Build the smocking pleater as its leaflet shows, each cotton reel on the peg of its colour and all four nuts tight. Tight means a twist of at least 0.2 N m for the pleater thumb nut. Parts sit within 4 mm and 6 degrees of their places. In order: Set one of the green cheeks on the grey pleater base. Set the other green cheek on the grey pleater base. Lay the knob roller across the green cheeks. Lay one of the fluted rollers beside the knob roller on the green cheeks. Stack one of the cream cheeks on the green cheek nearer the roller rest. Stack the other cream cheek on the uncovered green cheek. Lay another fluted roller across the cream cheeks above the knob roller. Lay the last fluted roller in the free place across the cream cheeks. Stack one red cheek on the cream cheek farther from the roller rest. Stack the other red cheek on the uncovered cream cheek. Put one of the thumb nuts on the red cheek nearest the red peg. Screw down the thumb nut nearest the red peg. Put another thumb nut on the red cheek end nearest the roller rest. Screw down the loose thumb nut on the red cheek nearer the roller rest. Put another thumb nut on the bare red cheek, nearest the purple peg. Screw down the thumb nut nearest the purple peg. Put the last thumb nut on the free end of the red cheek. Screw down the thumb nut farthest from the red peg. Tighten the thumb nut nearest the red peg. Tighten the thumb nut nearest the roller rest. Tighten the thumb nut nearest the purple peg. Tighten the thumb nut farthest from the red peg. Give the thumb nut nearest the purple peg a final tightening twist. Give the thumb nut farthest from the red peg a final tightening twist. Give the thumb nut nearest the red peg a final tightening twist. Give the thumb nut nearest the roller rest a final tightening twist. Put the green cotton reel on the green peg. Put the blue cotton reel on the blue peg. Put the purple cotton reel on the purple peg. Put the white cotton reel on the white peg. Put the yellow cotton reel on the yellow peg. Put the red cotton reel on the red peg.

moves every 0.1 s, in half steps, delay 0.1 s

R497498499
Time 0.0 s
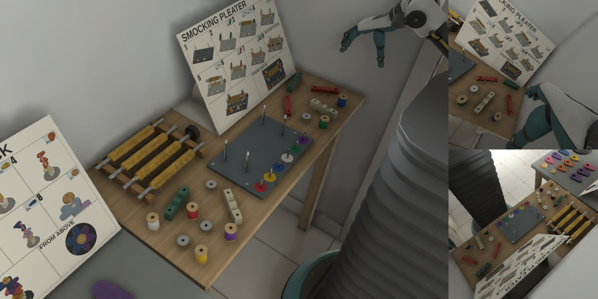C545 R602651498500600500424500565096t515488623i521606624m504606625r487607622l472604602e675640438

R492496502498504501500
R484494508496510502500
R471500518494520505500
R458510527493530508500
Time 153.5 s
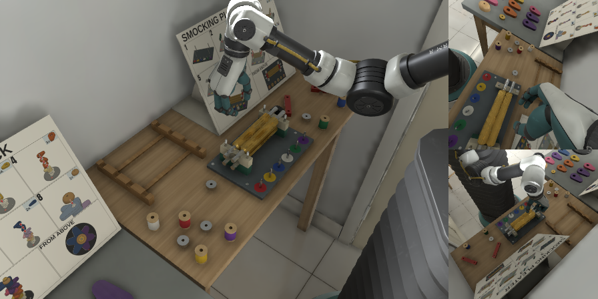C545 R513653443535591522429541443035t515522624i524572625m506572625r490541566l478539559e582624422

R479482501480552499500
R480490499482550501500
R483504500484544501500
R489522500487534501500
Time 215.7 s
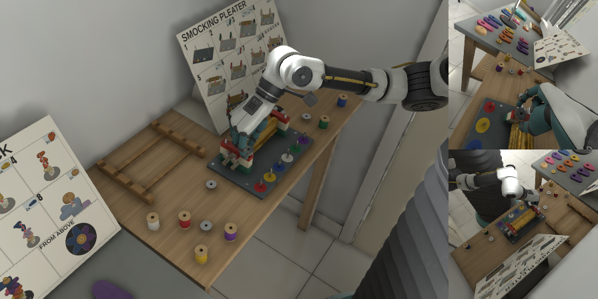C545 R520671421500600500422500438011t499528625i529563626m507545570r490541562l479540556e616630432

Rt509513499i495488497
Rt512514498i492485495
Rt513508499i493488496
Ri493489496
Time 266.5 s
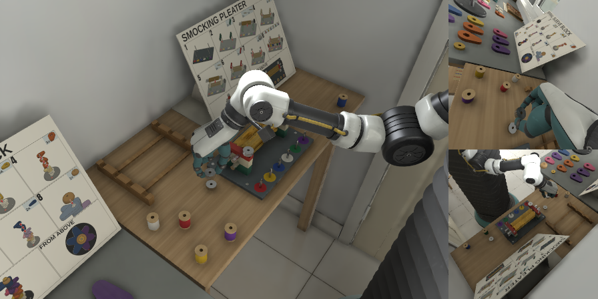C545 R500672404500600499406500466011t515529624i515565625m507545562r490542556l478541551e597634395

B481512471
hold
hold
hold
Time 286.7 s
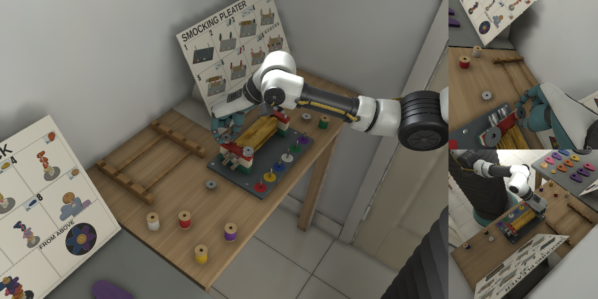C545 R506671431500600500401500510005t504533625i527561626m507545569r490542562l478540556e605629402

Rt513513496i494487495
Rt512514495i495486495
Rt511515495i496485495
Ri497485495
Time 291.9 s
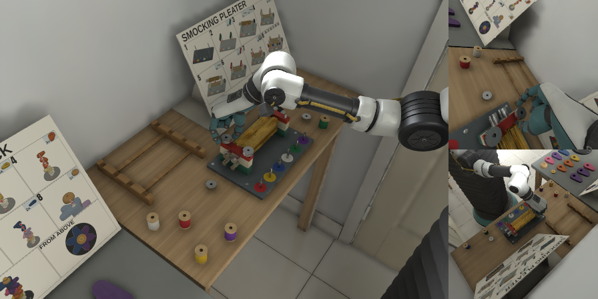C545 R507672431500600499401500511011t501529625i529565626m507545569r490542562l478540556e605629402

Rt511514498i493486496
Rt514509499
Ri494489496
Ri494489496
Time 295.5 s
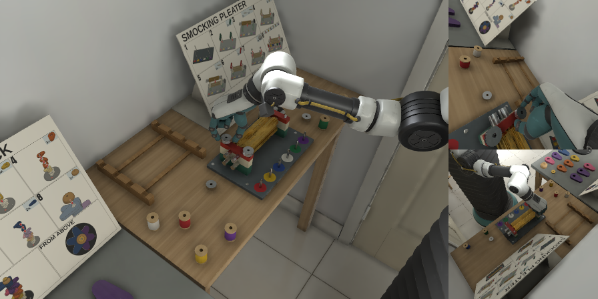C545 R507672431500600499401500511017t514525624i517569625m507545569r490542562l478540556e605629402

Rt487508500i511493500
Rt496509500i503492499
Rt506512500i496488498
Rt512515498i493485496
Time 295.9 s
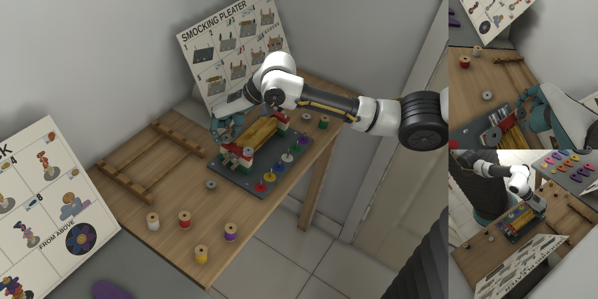C545 R507672431500600499401500511006t498532624i531562625m507545569r490542562l478540556e605629402

Rt514509499i494488497
Ri494489496
hold
Rt512510497i493488495
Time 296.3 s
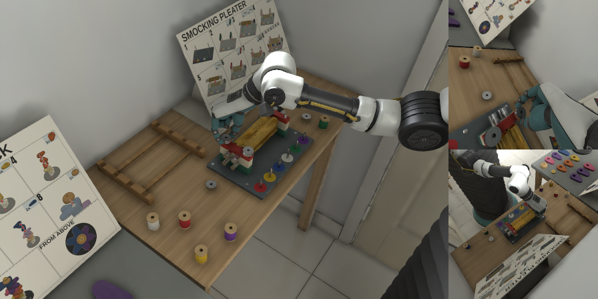C545 R506672431500600500401500511003t503534625i528560626m507545569r490542562l478540556e605629402

Rt512511496
Rt513512496i493487495
Rt512514495i494487494
Rt512515495i495486494
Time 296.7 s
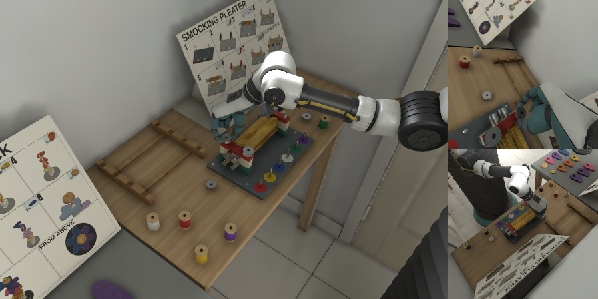C545 R506672431500600499401500510008t508531625i523563626m507545569r490542562l478540556e605629402

Ri497485495
Rt503499500i497500500
Rt501496500i499503500
Rt500495500i500504500
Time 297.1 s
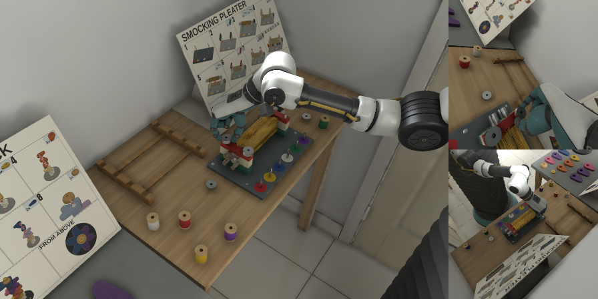C545 R507672431500600499401500510011t515529625i515566626m507545569r490542562l478540556e605629402

Rt497497500i503502500
Rt491500500i508500500
Rt486504500i513496500
Rt486507500i513493500
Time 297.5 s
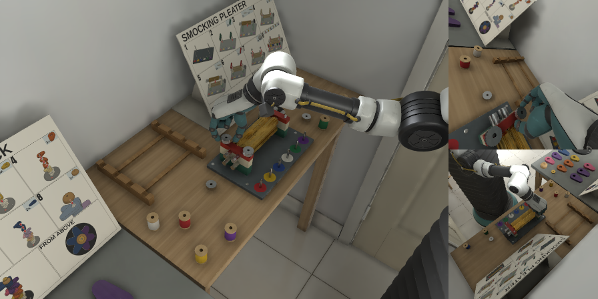C545 R507672431500600499401500511017t512525625i519569626m507545569r490542562l478540556e605629402

Rt492508499i507492499
Rt502511499i499490498
Rt510514498i493486496
Rt512514498i493485496
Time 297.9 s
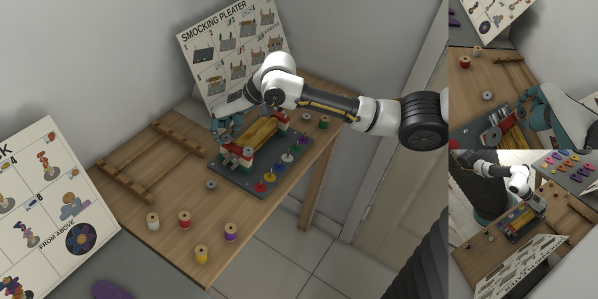C545 R507672431500600499401500511003t499534624i530560625m507545569r490542562l478540556e605629402

Rt513509499i494489496
hold
Rt513509498i493489495
Rt513511497i493488495
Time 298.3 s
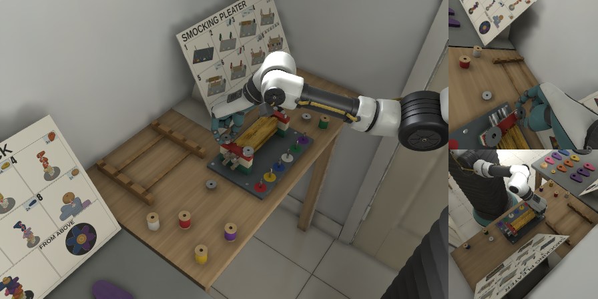C545 R506672431500600499401500510003t503534625i528560626m507545569r490542562l478540556e605629402

Rt513512496i493488495
Rt512513495i494487495
Rt511515495
Rt510516495i497485495
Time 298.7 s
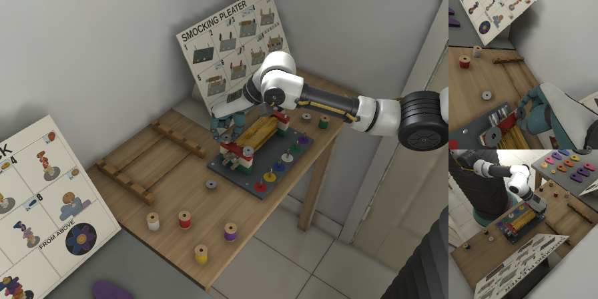C545 R506672431500600500401500510009t510530625i520564626m507545569r490542562l478540556e605629402

hold
Rt502498500i498502500
Rt499495500i499504500
Ri501504500
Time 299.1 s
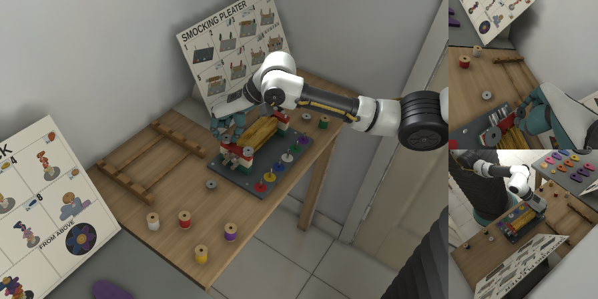C545 R507672431500600500401500510011t516529625i515566626m507545569r490542562l478540556e605629402

Rt493498499i506501499
Rt488502500i512498500
Rt485506500i514494500
Rt489508500i510493500
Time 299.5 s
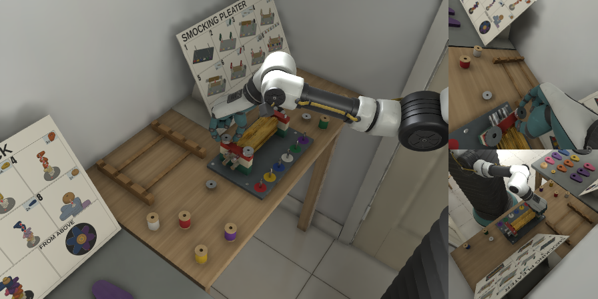C545 R507672431500600499401500511016t509526625i521568625m507545569r490542562l478540556e605629402

Rt498510499i502491499
Rt507513498i495487497
Rt512515498i493485496
Rt513509499i494489496
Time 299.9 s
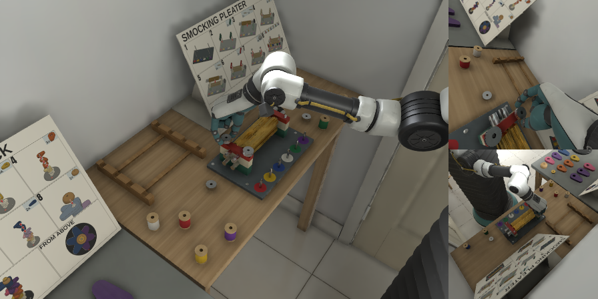C545 R507672431500600499401500511002t500536624i529560625m507545569r490542562l478540556e605629402

Ri494489496
Rt513509498i493489495
Rt513510497
Ri493488495
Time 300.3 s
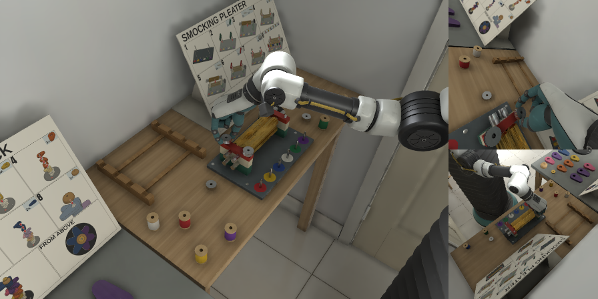C545 R506672431500600499401500510004t504534625i527561626m507545569r490542562l478540556e605629402

Rt513513496i494487495
Rt512514495i494486495
Rt511515495i496485495
hold
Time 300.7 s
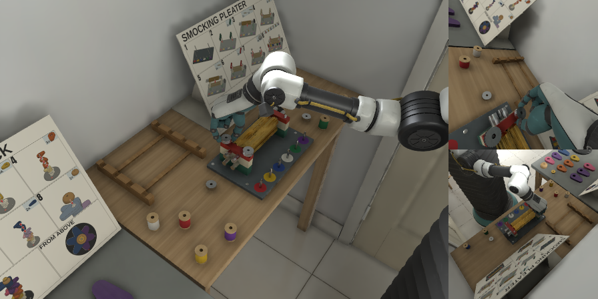C545 R506672431500600500401500510010t511530625i520564626m507545569r490542562l478540556e605629402

Rt502499499i498501499
Rt500496499i499504499
Rt499495500i499504500
Rt496497500i504502500
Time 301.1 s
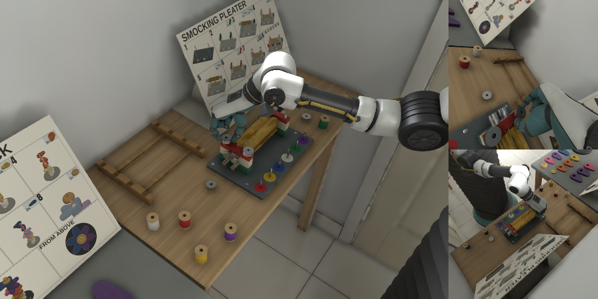C545 R507672431500600499401500510013t515528624i515567625m507545569r490542562l478540556e605629402

Rt490501500i510499500
Rt486505500i514495500
Rt487508500i512493500
Rt494509500i505492500
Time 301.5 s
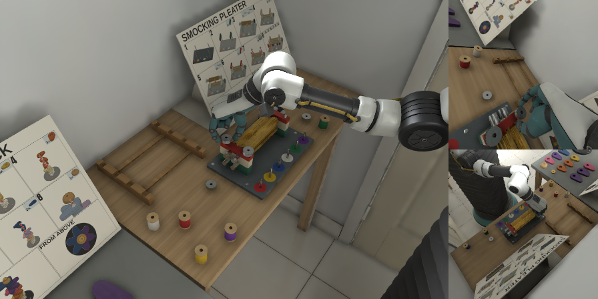C545 R507672431500600499401500511015t505527624i525568625m507545569r490542562l478540556e605629402

Rt504512499i497489498
Rt511514498i493486496
Rt513509499i493488496
Rt513508499
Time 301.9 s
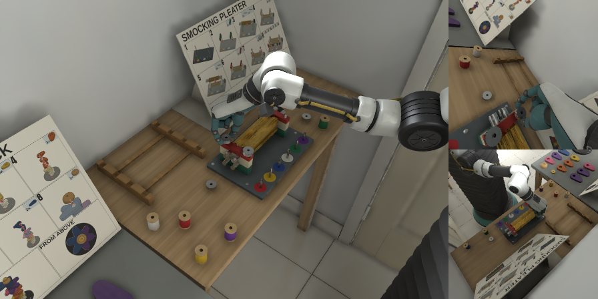C545 R507672431500600499401500511001t501536624i529559625m507545569r490542562l478540556e605629402

Rt513509499i494489496
Rt512510497i494488495
Rt512511497i493488495
Rt513513496
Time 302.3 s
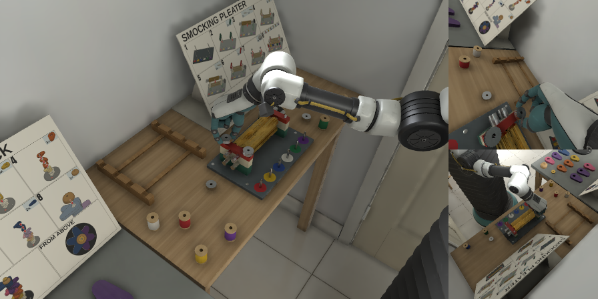C545 R506672431500600499401500510005t505533625i526562626m507545569r490542562l478540556e605629402

Ri494486495
Rt511515495
Ri497485495
Rt503500499i497500499
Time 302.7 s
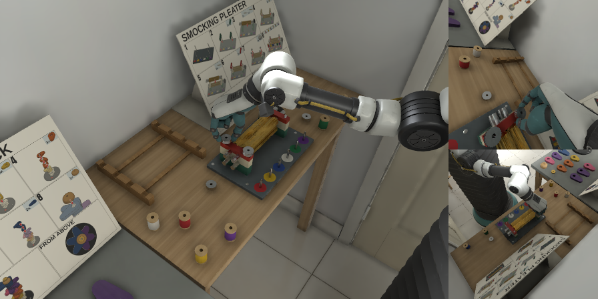C545 R506672431500600499401500510010t512530625i518565626m507545569r490542562l478540556e605629402

Rt501497499i498502499
Rt500495499i500504499
Rt498496500i502503500
Rt492499500i507501500
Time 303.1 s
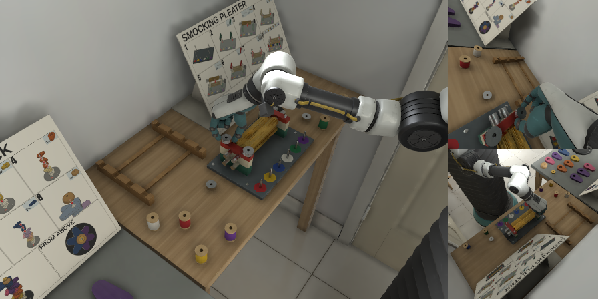C545 R507672431500600499401500510015t515527624i515568625m507545569r490542562l478540556e605629402

Rt487504500i512497500
Rt486507500i514493500
Rt491508500i509492500
Rt500510500i501490499
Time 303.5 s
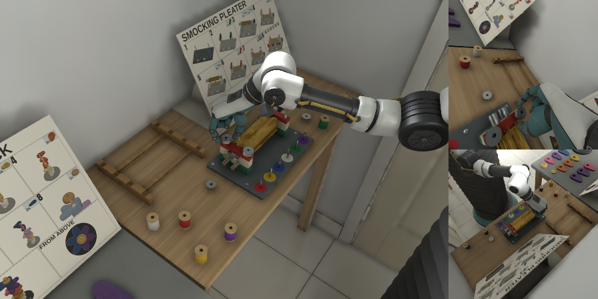C545 R507672431500600499401500511013t502528624i527566625m507545569r490542562l478540556e605629402

Rt509514499i494487497
Rt512515498i492485496
Rt513509499i494489497
R501498499i494489496
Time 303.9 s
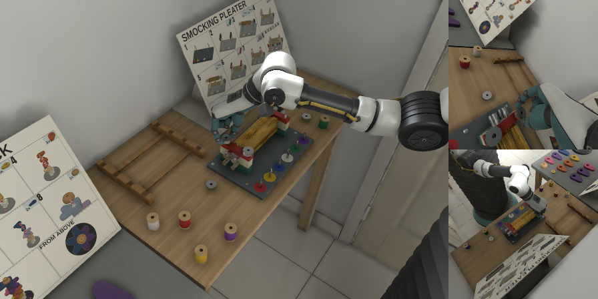C545 R507672431500600499401500511001t501536624i529559625m507545569r490542562l478540556e605629402

Rt513509498i494489495
Rt513510497i494488495
Rt513512496i494488495
Rt513513495i494487494
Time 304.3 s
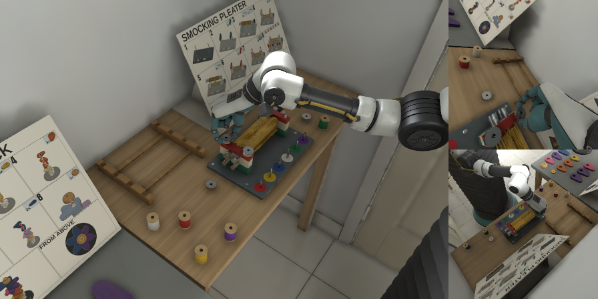C545 R506672431500600499401500510006t505532625i526562626m507545569r490542562l478540556e605629402

Ri494486495
Rt510515495i495485495
Rt509516495
Rt502499500i498501500
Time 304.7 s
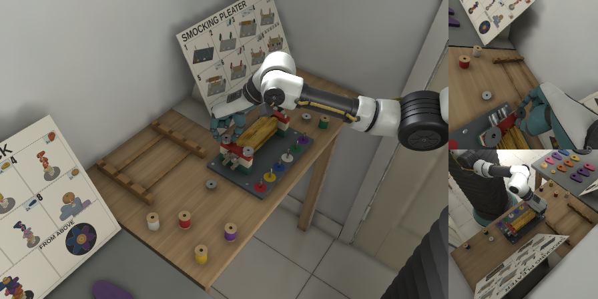C545 R506672431500600499401500510010t513530625i517565626m507545569r490542562l478540556e605629402

Rt500496500i500504500
Rt499495500i501504500
Rt495497500i505502500
Rt489501500i511499500
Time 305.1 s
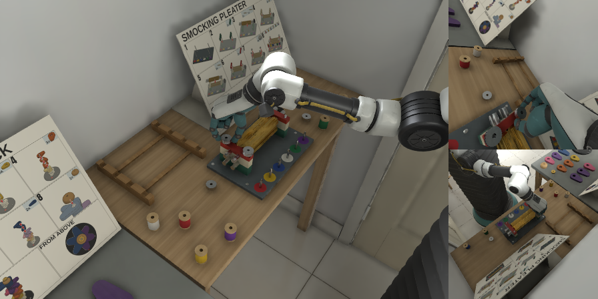C545 R507672431500600499401500510016t515526625i515568626m507545569r490542562l478540556e605629402

Rt485506500i513495500
Rt487508499i511493499
Rt496510499i504491499
Rt506512499i497488498
